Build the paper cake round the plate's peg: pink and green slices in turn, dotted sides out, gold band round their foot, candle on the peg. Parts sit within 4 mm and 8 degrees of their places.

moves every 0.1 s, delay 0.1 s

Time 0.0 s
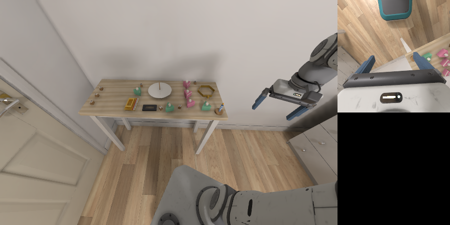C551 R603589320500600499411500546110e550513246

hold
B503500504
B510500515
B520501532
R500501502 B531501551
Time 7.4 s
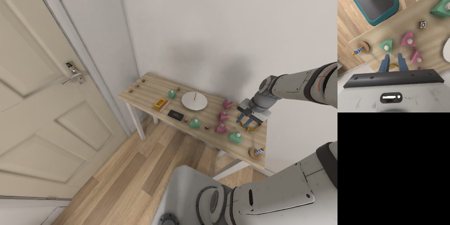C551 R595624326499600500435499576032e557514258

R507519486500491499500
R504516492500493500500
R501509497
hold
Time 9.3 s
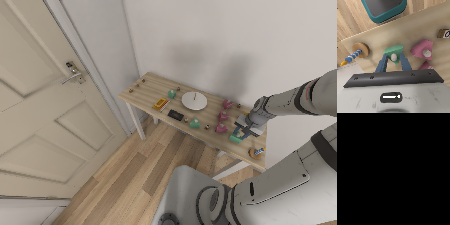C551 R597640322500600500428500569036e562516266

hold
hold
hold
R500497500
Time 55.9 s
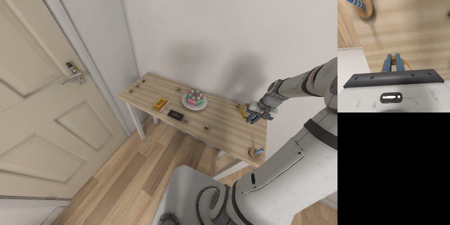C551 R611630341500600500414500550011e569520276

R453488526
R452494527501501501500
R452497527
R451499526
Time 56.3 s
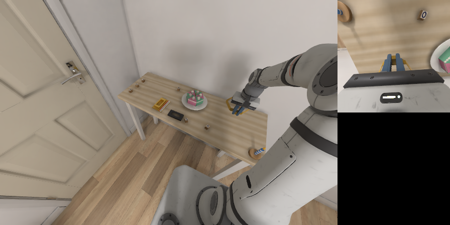C551 R592627352500600500414500551011e562520278

R451500527
R451500527
R452500527
R452500526
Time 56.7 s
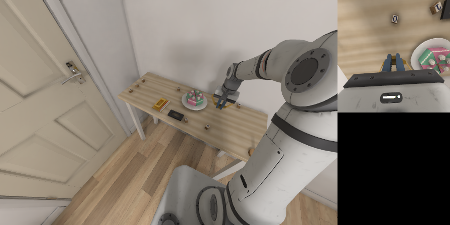C551 R572627363501600500414500551011e557521284

R452500527
R452500527
R452501527
R455505524
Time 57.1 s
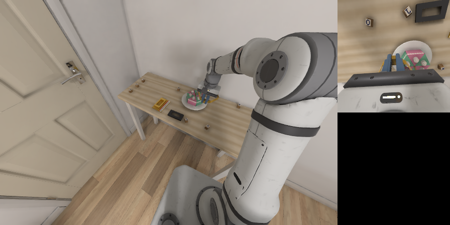C551 R552627375501600500414500551011e550525292

R461508521500501501500
R474513515
R486515508
R494511503
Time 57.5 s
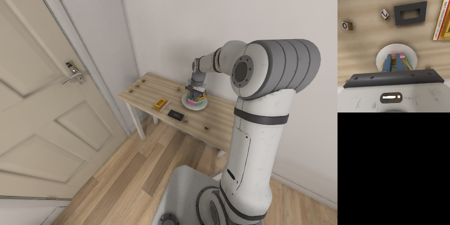C551 R541632381500600500415500552011e546529299

hold
hold
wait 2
R501503500
R501506501
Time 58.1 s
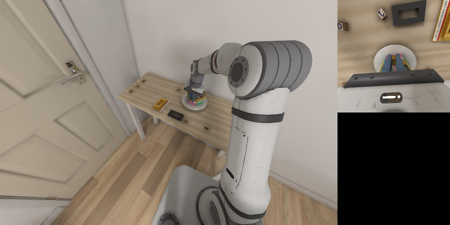C551 R540633382500600500415500552011e545530300

R501508501
R500507501
R500508500
R500509500
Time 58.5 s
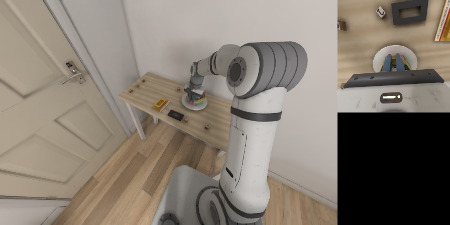C551 R540636382500600500415500552011e545531302

R500513500
R500515500
R500516499
R500514499
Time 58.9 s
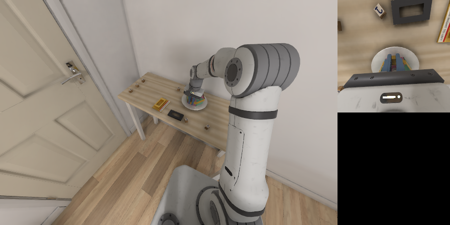C551 R540642382500600500415500552011e545533304

R500511500
R500508500
R500505500
hold
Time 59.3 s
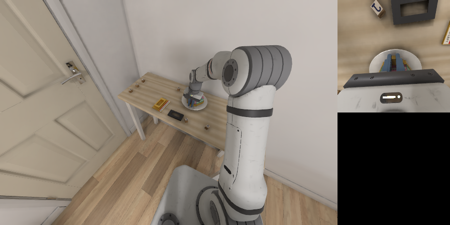C551 R540646382500600500415500552011e545534306

hold
R500500500499500500517
hold
hold
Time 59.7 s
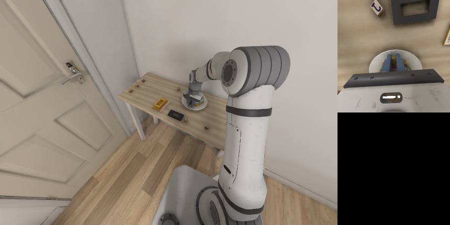C551 R540646382500600499414500552022e545534306

hold
hold
hold
R500487500
R502473498
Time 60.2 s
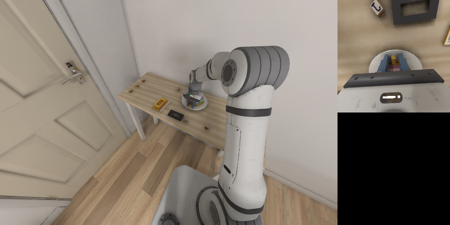C551 R540646382500600499415500552028e545534306

R508461491
R517459483
R526466473
R533475466
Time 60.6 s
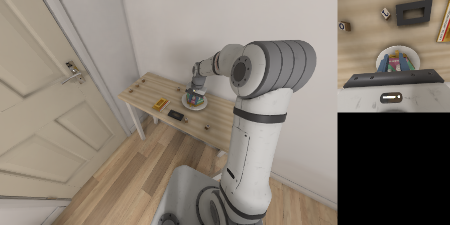C551 R545631377500600500414500552028e548526294

R537485462
R539491461500500499500
R539496460
R539498460
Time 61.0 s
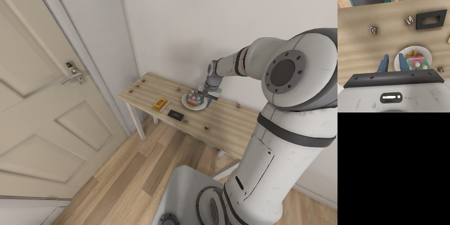C551 R560625361500600500414500552028e553519279

R539499460
R539499461
R539500461
R539500460
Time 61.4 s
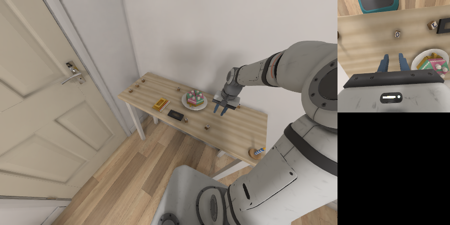C551 R576625345500600500414500552028e556516267

R539500460
R539500461
R540500461
R540500460
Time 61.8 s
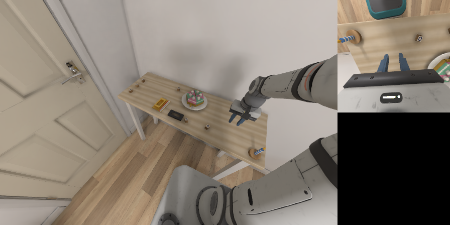C551 R591625328500600500414499552028e556514258

R540500460
R539500461500500499500
R537500463
R534499467
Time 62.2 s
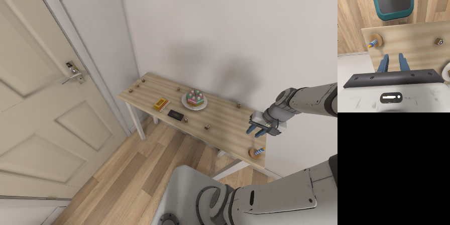C551 R607625312499600501415499552028e556514253

R527500474
R520500481
R511500490
hold
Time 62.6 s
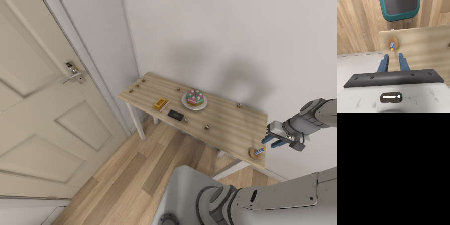C551 R617625301500600501415499552028e558514252

hold
hold
hold
hold
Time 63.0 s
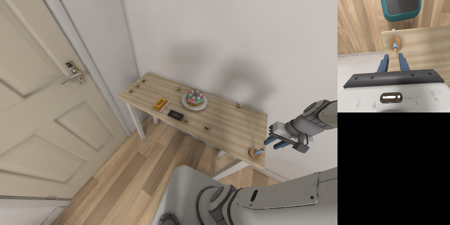C551 R617625301500600500414500552028e558514252

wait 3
R495507497500500500504
R490514495
R492523496
R497528499
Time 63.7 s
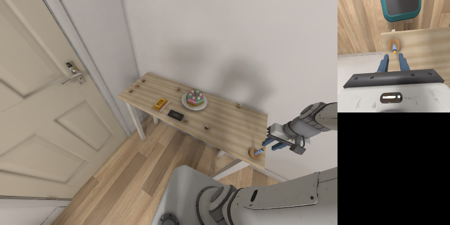C551 R615629300500600501414500552028e558514253

R500528500
R500523500
R500516500
R500512500
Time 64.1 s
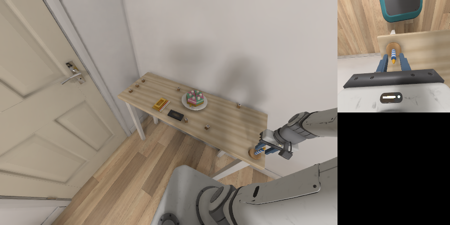C551 R615639300500600500414500552032e564515258

hold
hold
R500500500
hold
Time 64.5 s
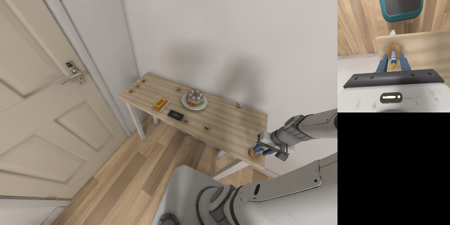C551 R614642300500600501414500552032e565515259

R500500500500500500479
hold
hold
hold
hold
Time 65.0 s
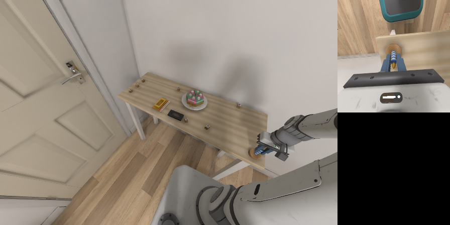C551 R614642300500600501414500552014e565515259

hold
R500498500
R500486500
R499472502
R492462511
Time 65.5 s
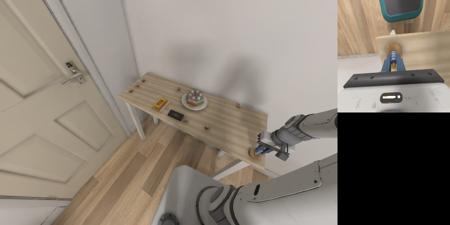C551 R614638300500600501414500552013e561515256

R484460523
R476468535
R471479542
R469488546
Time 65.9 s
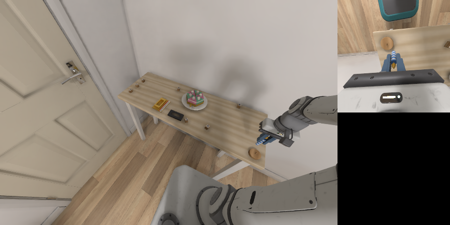C551 R608624311501600500414500552013e556514253

R468493548
R467497548
R467500549
R467501549
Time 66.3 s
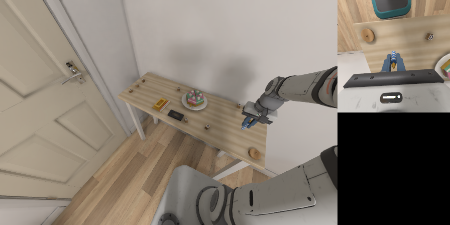C551 R595621330501600500415501552013e557515261

R467501549
R467501549
R468501549
R468501549
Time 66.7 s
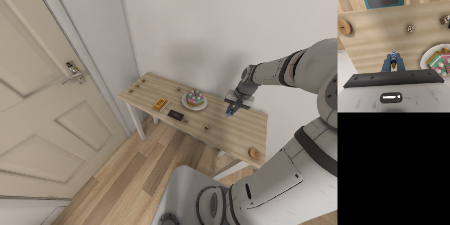C551 R580621353501600500415501552013e557518274

R467501548500500501500
R467501548
R467501548
R468501548
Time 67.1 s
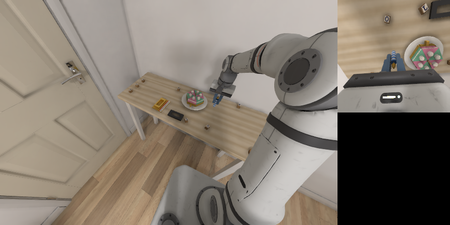C551 R568621370501600499415501552013e555524289

R468501547
R470500545
R472500541
R478500532
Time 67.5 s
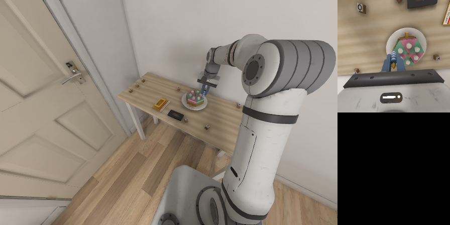C551 R556621390501600499415501552013e551532304

R484500523
R492500512
R497500504
hold
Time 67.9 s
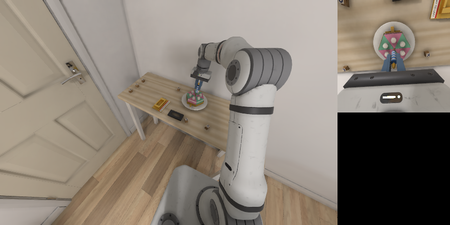C551 R550621398501600499415501552013e549536309

hold
hold
hold
R500501500
R500503500
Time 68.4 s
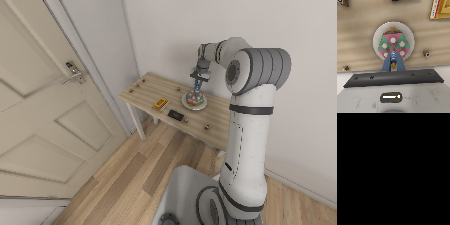C551 R550621398500600500415500552013e549536309

R500505500
R500505500
R500505500
R500505500
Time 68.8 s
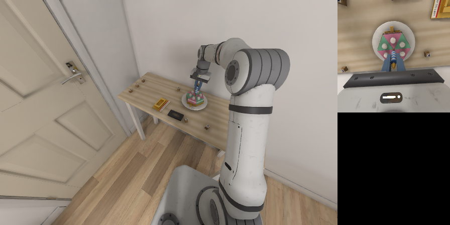C551 R550623398500600500415500552013e549537310

R500506500
R500506500
R500506500
R500505500
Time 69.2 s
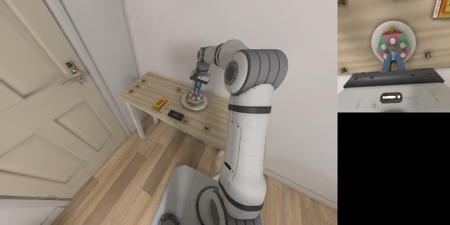C551 R550626398500600500415500552013e549537310

R500506500
R500506499
R500506499
R500505500
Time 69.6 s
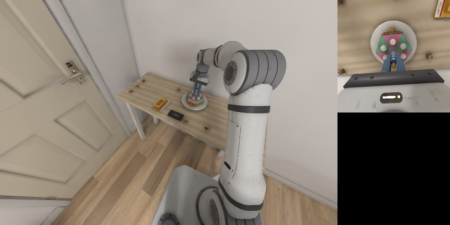C551 R550628398500600500415500552013e549538311

R500504500
R500503500
hold
R500500500
hold
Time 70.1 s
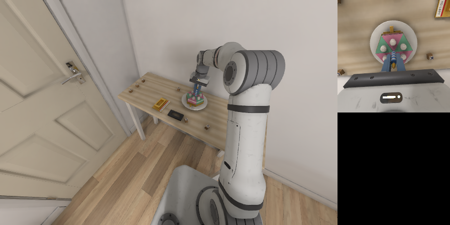C551 R550629398500600500415500552013e549538311

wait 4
R500500500500500500527
hold
hold
hold
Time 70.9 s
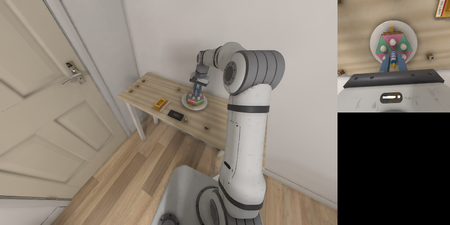C551 R550629398500600500415500552029e549538311

hold
hold
hold
R500491500
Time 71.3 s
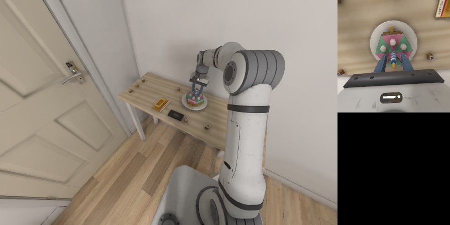C551 R550629398500600500415500552040e549538311

R500479500
R500465499
R500456498
R500452492
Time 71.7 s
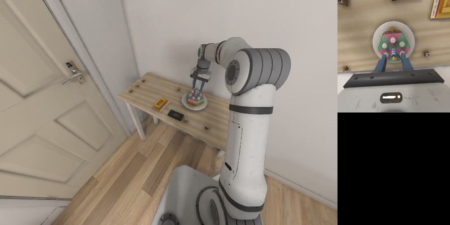C551 R550617398500600500415500552040e549535308

R500454483
R500464472
R501477465
R501489467
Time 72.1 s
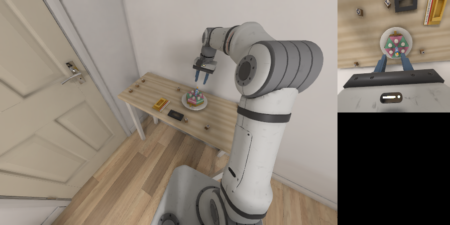C551 R550602388500600500415500552040e549527296

R500495474500500501500
R500499485
R500500494
R500500499
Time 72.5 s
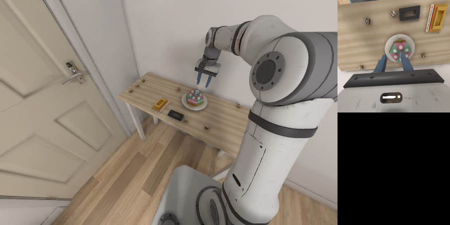C551 R550600381500600501415499552040e549523289

hold
hold
hold
hold
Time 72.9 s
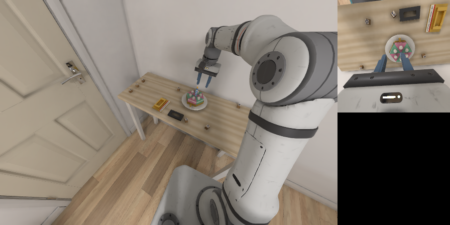C551 R550600381500600500415500552040e549523289

hold
hold
hold
hold
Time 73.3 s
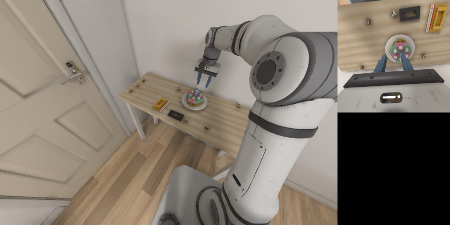C551 R550600381500600500415500552040e549523289

done
